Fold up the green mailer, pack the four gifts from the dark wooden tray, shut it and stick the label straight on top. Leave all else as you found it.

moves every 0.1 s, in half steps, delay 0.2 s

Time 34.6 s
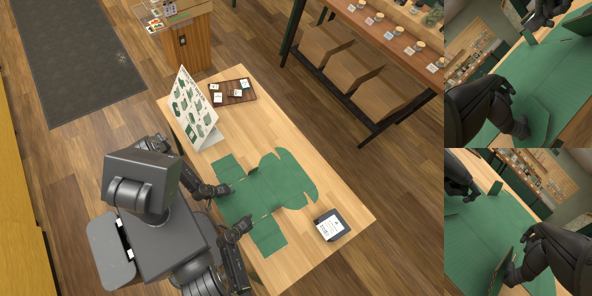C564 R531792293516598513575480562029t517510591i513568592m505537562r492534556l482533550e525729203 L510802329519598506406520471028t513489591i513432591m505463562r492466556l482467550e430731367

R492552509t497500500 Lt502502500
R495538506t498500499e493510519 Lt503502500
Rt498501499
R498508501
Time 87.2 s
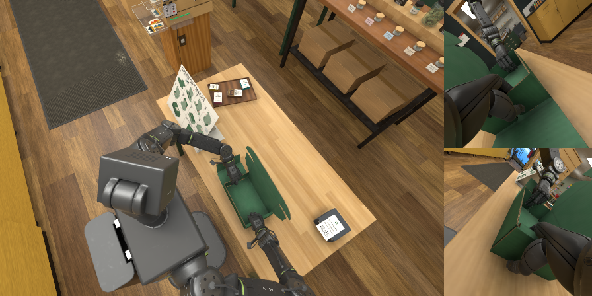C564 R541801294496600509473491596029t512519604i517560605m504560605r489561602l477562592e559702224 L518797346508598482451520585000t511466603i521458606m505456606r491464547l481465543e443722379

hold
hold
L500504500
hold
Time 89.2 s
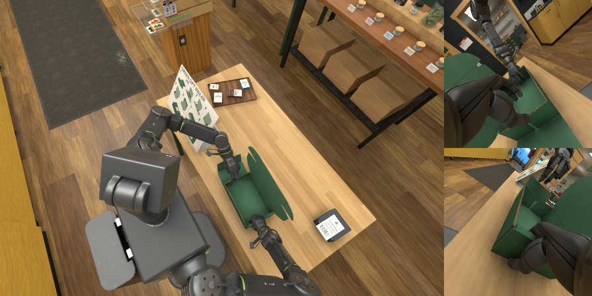C564 R542801293492600505473493596010t513523604i518545606m503548605r489551602l477567592e561699227 L514771346509598482451520585035t513485605i520437605m505437605r491466554l482467547e433710389

Rt502519494i499489496m500494498
Ll501500501
Ri500489496m501494498 Ll501500501
L506502498
L508504498l500500501
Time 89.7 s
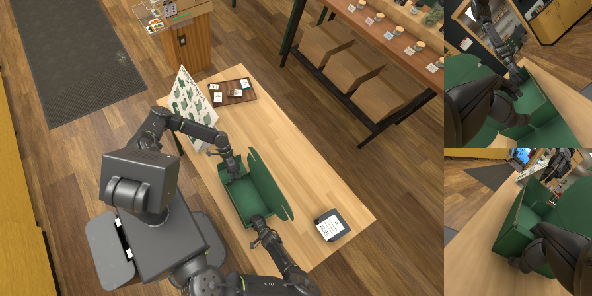C564 R542801293492600505473493596008t512525604i516545605m503548605r490551602l477567592e561699227 L514771346509598482451520585035t513484605i520437605m505437605r491466556l482467548e433710389

hold
L506502498
hold
hold
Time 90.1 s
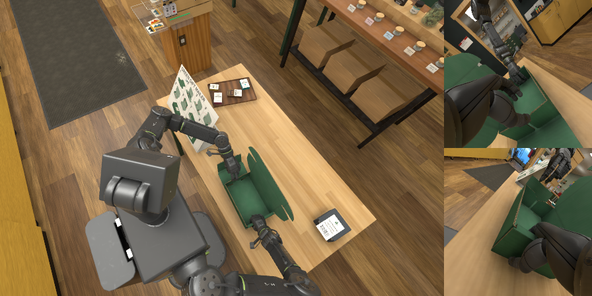C564 R542801293492600505473493596008t513525604i519544605m504548605r490551602l477567592e561699227 L514771346509598482451520585035t513484605i520437605m505437605r491466556l482467549e434710389

Lt500501500i500499500
Lt500506501i500493502m500496501r500501504l500501501
Lt500515501i499483501m500487501r500500519l501502513
Lt500522499i498481500m499479501r498480541l500492533
Lt500520497i498482497m499479499r498451542l495465540
Lm499485498r498449527l493446524
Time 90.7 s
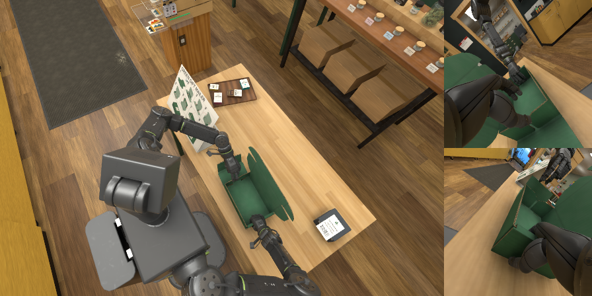C564 R543801293492600505473493596008t513525604i519544605m504548605r490551602l477567592e561699227 L515771347509598482451520585047t513490606i520429607m505432606r492468561l482468552e434710389

Lr500461507l493453505
Lt500503500m499497500r500483499l499478497
Lr500492499l501493497
Ll501497498
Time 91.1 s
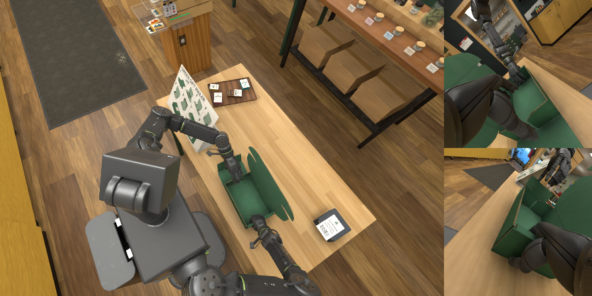C564 R543801293492600505473493596008t513525604i519544605m504548605r490551602l477567592e561699227 L515771347509598482451520585080t513509603i518414605m504411605r489418603l476422590e434710389

Ll500496498
hold
hold
hold
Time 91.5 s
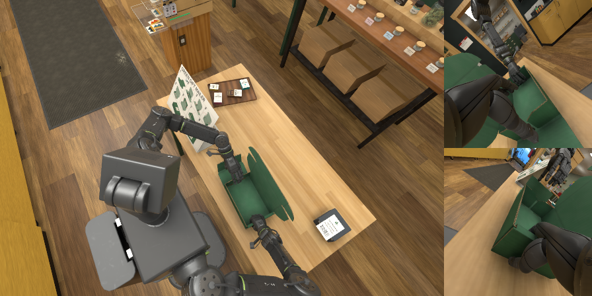C564 R543801293492600505473493596008t513525604i519544605m504548605r490551602l477567592e561699227 L515771347509598482451520585080t513511603i518413605m503410606r489410602l476412586e434710389

L498496521493472498500t500496501i500501500m500501500r500501500e469484507
L494492542486444496500t500490502i500506501m500507500r500506500l500505503e438472510
L489488562481420493500t500491501i500509500m500512500r500512500l500509504
L485486567479412492500t500493500
L485486569476410490500t500496500m500504500r500504500l500502501
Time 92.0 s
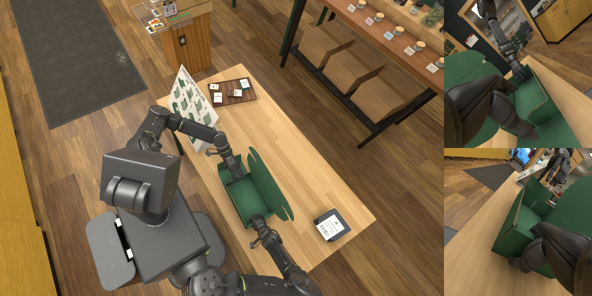C564 R543801293492600505473493596008t513525604i519544605m504548605r490551602l477567592e561699227 L514771349512597480442523578080t513507604i518417606m503412606r489412603l476413586e430708389

L487486569478410490500m500502500r500502500l500501501
L491488559481418491500e462444518
L492488550483428493500e492432530
L493486546483436493500e502436529
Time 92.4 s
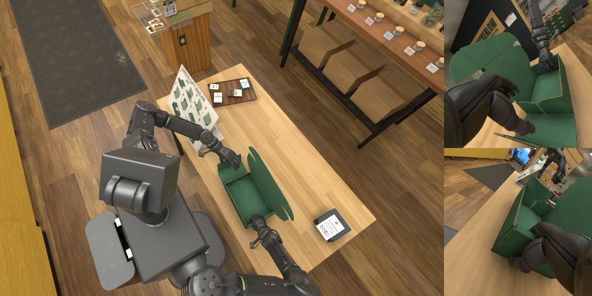C564 R543801293492600505473493596008t513525604i519544605m504548605r490551602l477567592e561699227 L512768360527594477414534539065t513500604i518423605m503421606r489421603l476419589e417702390

L490488551483432493500
L488490558481424493500
L486500558482420495500
L488510556484424494500
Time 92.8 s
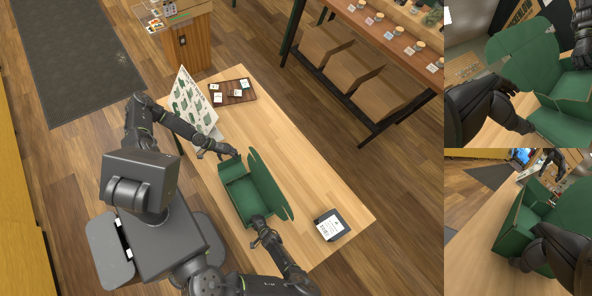C564 R543801293492600505473493596008t513525604i519544605m504548605r490551602l477567592e561699227 L511766368539590480408540501064t513499605i518423605m503422606r489422602l476421590e416693394

L490532545486438496500
L495554531491452497500
L499578517493468498500
L502598506
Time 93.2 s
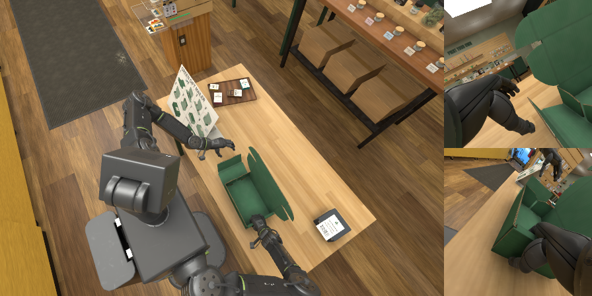C564 R543801293492600505473493596008t513525604i519544605m504548605r490551602l477567592e561699227 L509767377548587489418541461064t513499605i518423605m503422606r489422602l476421590e414693394

L504610499
L505618494
L508606485
L513586473
